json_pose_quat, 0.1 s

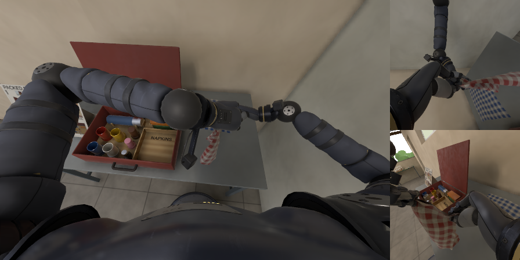R 412 -137 284, -34 73 -60, 88 47 7, 0, tips 14 39 125, 25 48 125, 6 50 126, -10 43 56, -22 42 51. L 359 -106 379, 58 -8 -81, 15 99 1, 0, tips 14 -42 123, 25 -49 125, 6 -44 124, -10 -43 56, -22 -42 51. Base. Head -3 58. Camera 119 -4 726, 53 -3 -85, -5 -100 0
{"right": {"position": [0.412, -0.137, 0.284], "rotation": [0.366, -0.448, -0.774, -0.257], "gripper": 0.000, "thumb": [0.014, 0.039, 0.125], "index": [0.025, 0.048, 0.125], "middle": [0.006, 0.050, 0.126], "ring": [-0.010, 0.043, 0.056], "little": [-0.022, 0.042, 0.051]}, "left": {"position": [0.359, -0.106, 0.379], "rotation": [0.306, 0.073, 0.949, -0.020], "gripper": 0.000, "thumb": [0.014, -0.042, 0.123], "index": [0.025, -0.049, 0.125], "middle": [0.006, -0.044, 0.124], "ring": [-0.010, -0.043, 0.056], "little": [-0.022, -0.042, 0.051]}, "base": [0.000, 0.000, 0.000], "head": [-0.053, 1.013]}

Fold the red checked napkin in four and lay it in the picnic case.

{"right": {"position": [0.422, -0.137, 0.294], "rotation": [0.336, -0.418, -0.811, -0.233], "thumb": [0.020, 0.077, 0.105], "index": [0.018, 0.031, 0.117], "middle": [0.004, 0.030, 0.114], "ring": [-0.010, 0.042, 0.056], "little": [-0.021, 0.041, 0.052]}, "left": {"position": [0.360, -0.105, 0.380], "thumb": [0.019, -0.073, 0.106], "index": [0.018, -0.032, 0.116], "middle": [0.004, -0.031, 0.115], "ring": [-0.010, -0.042, 0.056], "little": [-0.021, -0.041, 0.051]}, "head": [-0.053, 1.011]}
